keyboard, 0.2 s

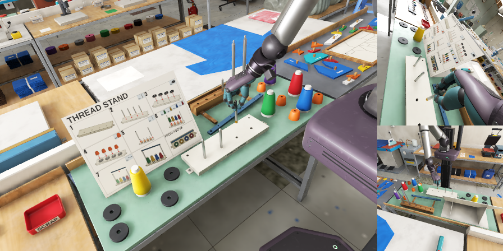R 113 530 715, 0 100 1, -100 0 6, 1, tips 15 38 124, 24 53 125, 6 55 125, -10 42 57, -22 41 52. Base. Camera 690, -7 64 76, 99 11 0

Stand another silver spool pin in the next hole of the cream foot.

> d1 f19 s6 x1
